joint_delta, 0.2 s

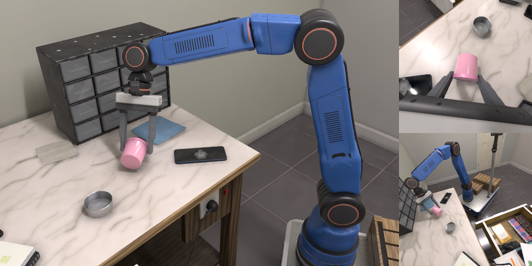R joints -7 12 93 24 75 -97, 907 117 811, -3 40 -92, 99 14 2, 74. Camera 459 901 1451, 25 -79 -55, -96 -30 -1

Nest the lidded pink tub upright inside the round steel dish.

R474487484444491484496
